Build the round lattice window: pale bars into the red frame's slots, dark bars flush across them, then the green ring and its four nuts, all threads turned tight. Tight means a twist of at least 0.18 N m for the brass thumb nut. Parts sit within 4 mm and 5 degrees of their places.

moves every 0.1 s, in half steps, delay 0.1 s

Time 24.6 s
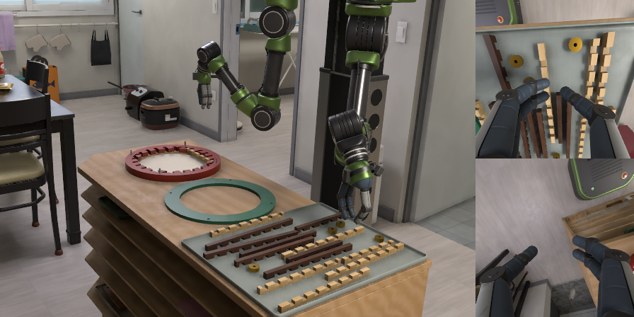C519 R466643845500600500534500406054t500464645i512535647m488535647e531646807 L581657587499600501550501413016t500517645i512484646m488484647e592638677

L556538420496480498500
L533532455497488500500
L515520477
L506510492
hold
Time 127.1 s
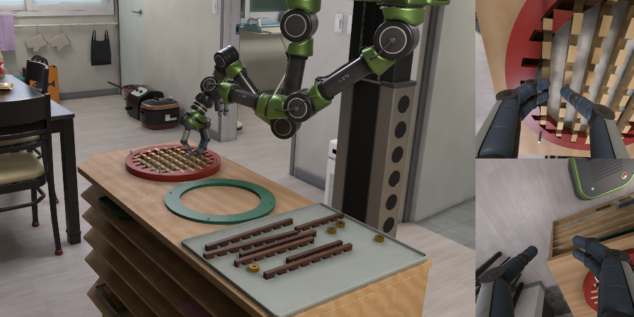C519 R484643820500600500534500406054t500464645i512535647m488535647e549646781 L464665749500600500417500444016t500517645i512484646m488484646e556613721

Lm500498501
L503504500
hold
L501504502
Lm500497501
hold
L501504502
Li500497502
Lm500497502
hold
L504504502
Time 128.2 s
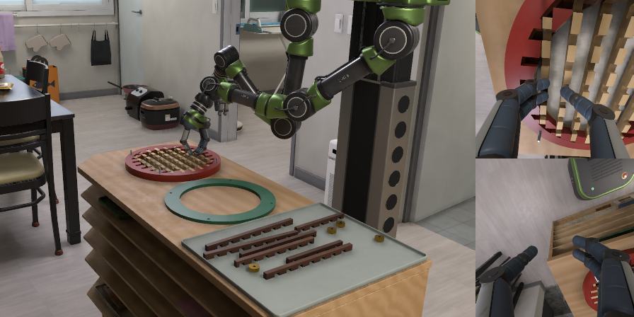C519 R484643820500600500534500406054t500464645i512535647m488535647e549646781 L463665750500600500417500444016t500517645i512484647m488483647e555613721

Lm500498501
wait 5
L503506497
Li500497501
hold
Lm500499500
hold
hold
hold
hold
L504486499i500498500
L502470499
L491464489497500503500m500501500
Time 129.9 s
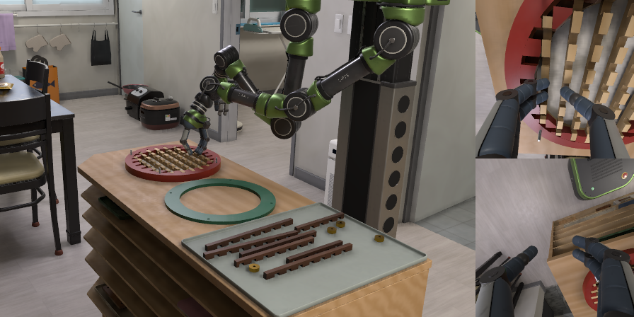C519 R484643820500600500534500406054t500464645i512535647m488535647e549646781 L463665750500600500417500444017t500517645i512483647m488483647e555613721

L478466479495500507500i500501500m500501500
L469476469493500511500i500502500
L466482466492500512500
L476488474
L487494485
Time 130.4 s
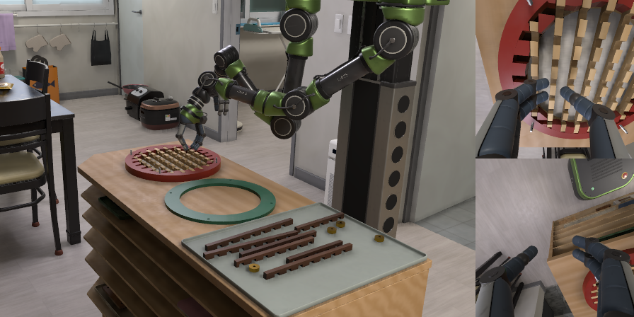C519 R484643820500600500534500406054t500464645i512535647m488535647e549646781 L458659745495600496418494444017t500517645i512483647m488484647e553611720

hold
hold
hold
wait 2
L503512500
L503524500
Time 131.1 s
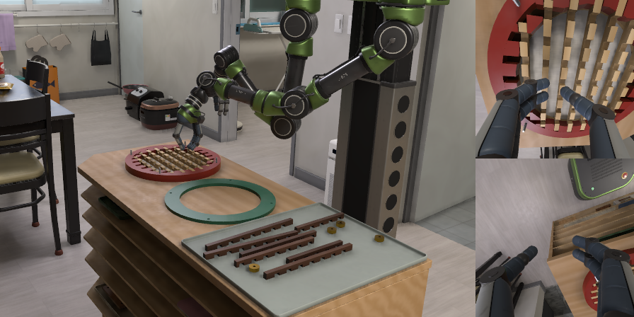C519 R484643820500600500534500406054t500464645i512535647m488535647e549646781 L457660744494600495418492444016t500517645i512484647m488484647e553611720

L504530499
L504526499
L504522499
L502516499
L503510497
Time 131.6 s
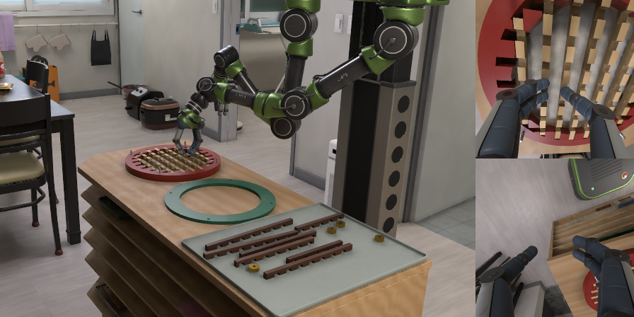C519 R484643820500600500534500406054t500464645i512535647m488535647e549646781 L457665744494600495418492444016t500517645i512484647m488484647e553611720

L503504497
L505504496
hold
hold
L505504496
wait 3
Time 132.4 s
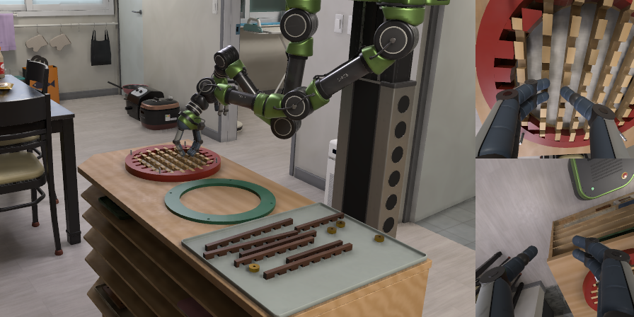C519 R484643820500600500534500406054t500464645i512535647m488535647e549646781 L457665744494600496418492444016t500517645i512484646m488484646e554611720

Lm500499500
Li500499500
hold
L505504496
Li500499501
L506504495m500499501
hold
Li500498501
L505504496m500498501
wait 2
L505504496
L506504495
Li500497501
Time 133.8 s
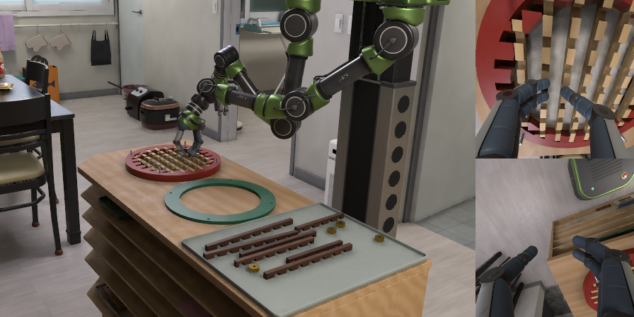C519 R484643820500600500534500406054t500464645i512535647m488535647e549646781 L457665743493600496418492444016t500517645i512484646m488484646e554612720

L506504495
L506504495
L506504495
Li500497502m500497502
hold
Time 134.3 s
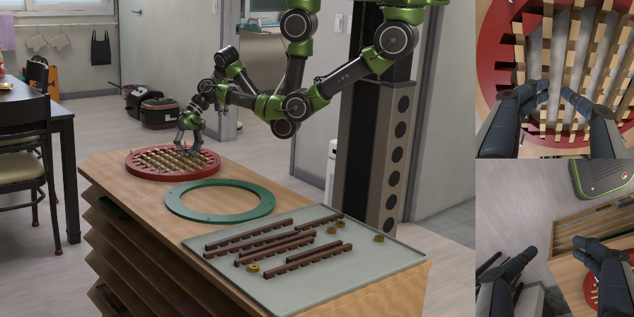C519 R484643820500600500534500406054t500464645i512535647m488535647e549646781 L457665743493600496418492444016t500517645i512484647m488484647e554613719

hold
hold
hold
Lm500497501
Li500497501
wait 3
L506504498
Lm500497500
L505504496i500497500
hold
L506504495
Li500498501
hold
hold
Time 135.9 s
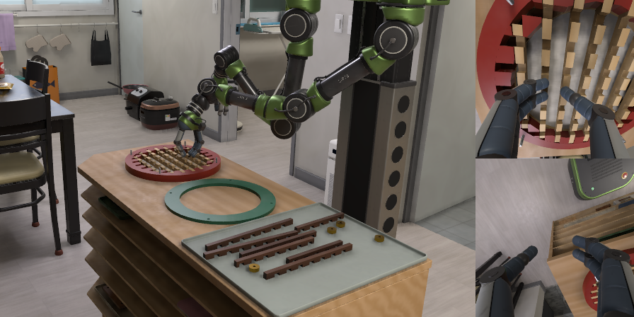C519 R484643820500600500534500406054t500464645i512535647m488535647e549646781 L458665742494600496418492444017t500517645i512483646m488483646e555613719

Lm500499501
hold
Li500499501
hold
Lm500499501
L503498497m500500501
L503486497
L503472497i500499501
L503458500i500501500
L503452500m500501499
L503454500
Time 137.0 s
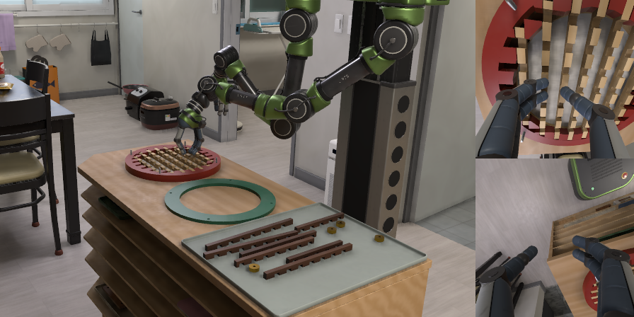C519 R484643820500600500534500406054t500464645i512535647m488535647e549646781 L458660742494600495418492444017t500517645i512483647m488483647e555613719

L503464500i500501499
hold
hold
L503494500
hold
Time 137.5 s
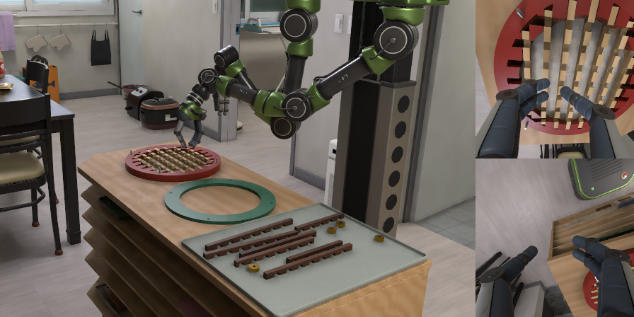C519 R484643820500600500534500406054t500464645i512535647m488535647e549646781 L458656742494600495418492444016t500517645i512484646m488484646e554613719

hold
hold
R503488500e498490501 L503488497e500488500
R503472500e498472501 L503472497e500472500
R503452500e496456501 L503452497e500456500
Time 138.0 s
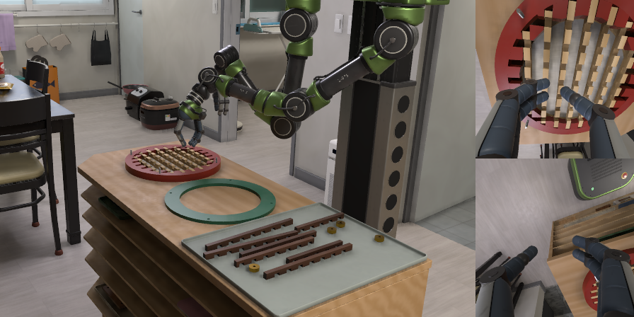C519 R484642820500600500534500406054t500464645i512535647m488535647e549645781 L458654742494600495418492444016t500517645i512484646m488484646e554611719

R504440499e494446502 L503440500e498446501
R504438499e496444501 L503438500e498442501
R502448499e502444499 L503448500e498442501
R502466499e504460499 L503466500e500460500
hold
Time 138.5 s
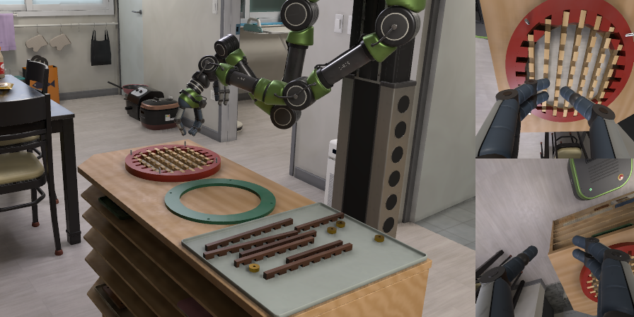C519 R484631820500600500534500406054t500464645i512535647m488535647e549634781 L458643742494600495418492444016t500517645i512484646m488484646e554601719

hold
hold
L510498484500494500500
L521500462500488500500
L537504423500478500500
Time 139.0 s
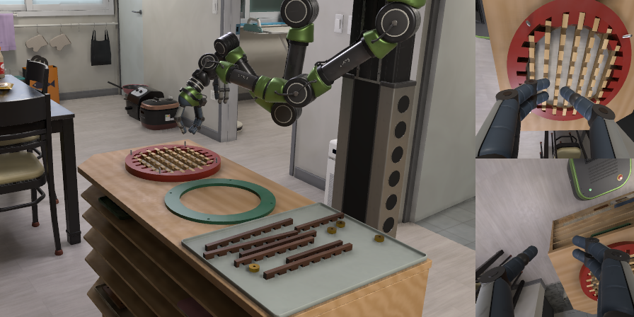C519 R484631820500600500534500406054t500464645i512535647m488535647e549634781 L459643740494600495419492442016t500517645i512484646m488484646e555601718

L555508387502470499500
L568510359502462499500
L575510342502456499500
L580512336502454499500
L580512333502452499500
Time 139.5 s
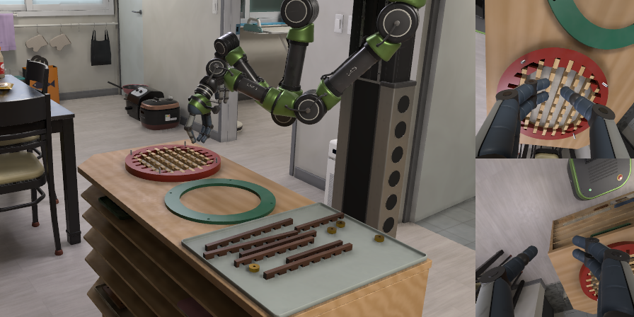C519 R484631819500600500534500406054t500464645i512535647m488535647e549634781 L472646710495600495439494421016t500517645i512484646m488484646e565614706

L580512333502452499500
L580512333502452499500
L580512333500452497500
L580512333502452496500
L580512333503452497500
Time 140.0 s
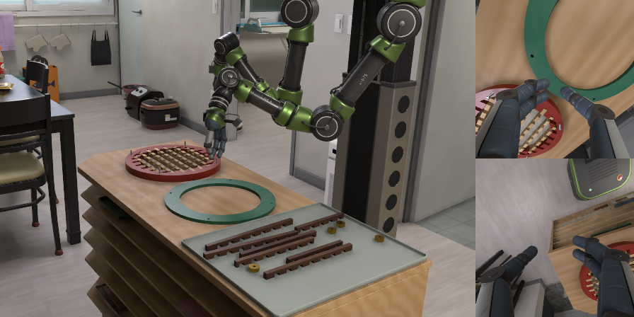C519 R484631820500600500534500406054t500464645i512535647m488535647e549634781 L487648677498600496468496405016t500517645i512484646m488484646e575622693

L581512334502452499500
L581512334502452499500
L581512334502454499500
L580512333502454499500
L580510333500454500500
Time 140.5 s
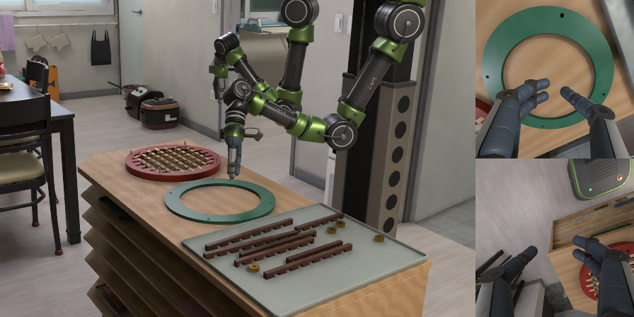C519 R484631820500600500534500406054t500464645i512535647m488535647e549634781 L503651644499600498500498400016t500517645i512484646m488484646e582625682

L580512333500452500500
L580512333500452500500
L580512333503452500500
L580512333503452500500
L578514340501454502500
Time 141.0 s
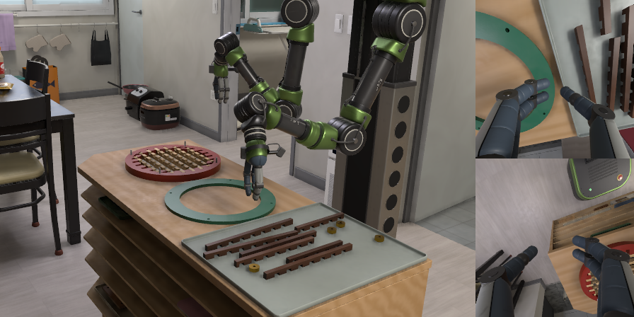C519 R484631820500600500534500406054t500464645i512535647m488535647e549634781 L516653613500600500529500404016t500517645i512484646m488484646e584624670

L574520351500458500500
L560526381500466500500
L545530413500476500500
L526524450
L512516477
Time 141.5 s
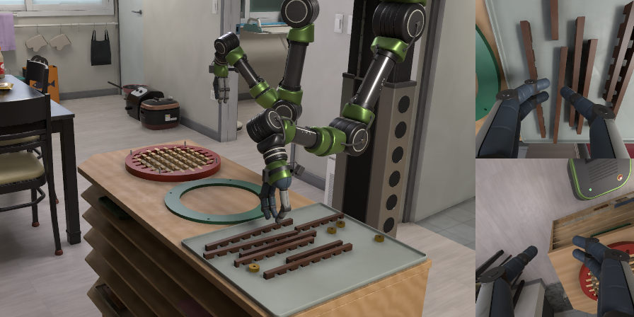C519 R484631819500600500534500406054t500464645i512535647m488535647e549634781 L527658590500600501550501413016t500517645i512484646m488484646e584621659

hold
L502504499
hold
hold
L501500502500498500500
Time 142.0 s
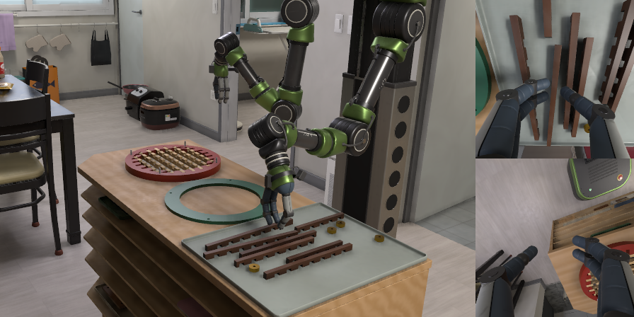C519 R484631819500600500534500406054t500464645i512535647m488535647e549634781 L528660589499600500550501414016t500517645i512484646m488484646e584621659

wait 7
L501498502
hold
hold
L480504488t500502500i500497500m500498500
L457508473
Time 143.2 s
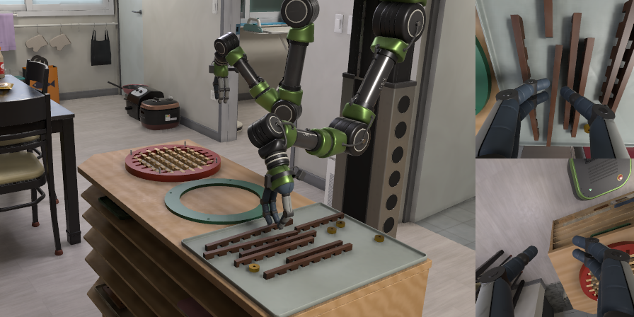C519 R484631819500600500534500406054t500464645i512535647m488535647e549634781 L527660589500600500551501414016t500517645i512484646m488484646e583621658

L429514458t500502500i500498500m500498500
L414518449499502498500
L414516449
L425516456
L450520471
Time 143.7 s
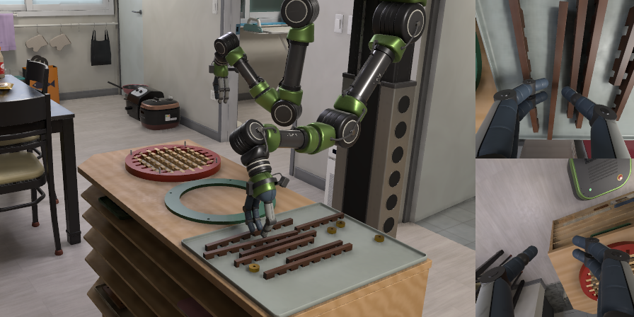C519 R484631819500600500534500406054t500464645i512535647m488535647e549634781 L513663581501600500550500414020t500519645i512482646m488482647e570609649

L474526485
L493528495
L500524500
L503514500498500501500
hold
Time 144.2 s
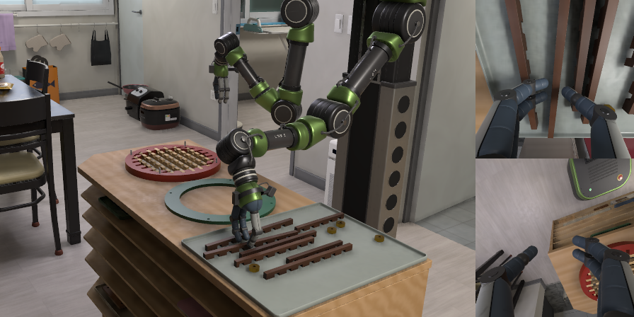C519 R484631819500600500534500406054t500464645i512535647m488535647e549634781 L508668578500600500550500414020t500519645i512482646m488482647e566605647

hold
hold
hold
Lt500495500i500504500m500505500
L501500502
Lt500495500i500504500m500505500
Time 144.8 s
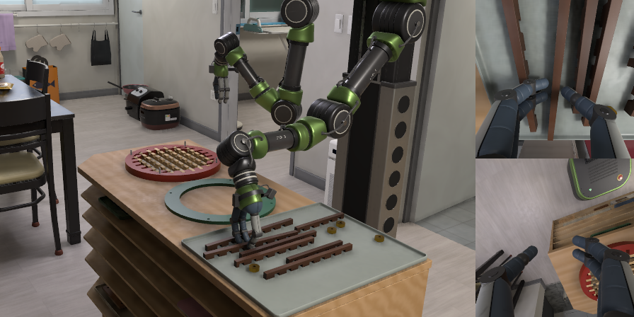C519 R484631819500600500534500406054t500464645i512535647m488535647e549634781 L508669578500600499550499414015t500516645i512484646m488485647e567605647

Lt500495500i500505500m500505500
Lt500495500m500505500
Lt500500499i500505500m500501500
Lt500497499i500501499m500502499
L503498500t500493497i500504498m500505498
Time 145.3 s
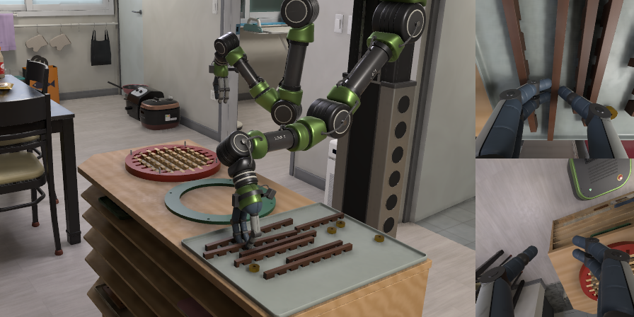C519 R484631819500600500534500406054t500464645i512535647m488535647e549634781 L508669578500600499550499414009t500514646i512487647m488488647e567605647

L503494500t500488495i500507497m500508496
L503486500t500488495i500508497m500510496
L503470500i500509496
L501452504500498500500
L496430517500490503500
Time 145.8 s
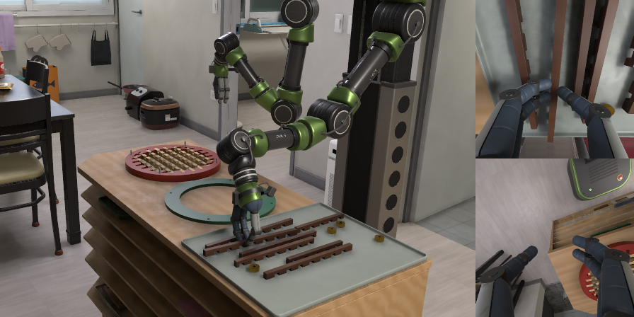C519 R484631819500600500534500406054t500464645i512535647m488535647e549634781 L508664578500600499551499414007t500512645i512488646m488488646e567605647

L488410539497478505500
L480390571491460518500
L472380598483444532500
L473386608475440552500
L474400607471442568500
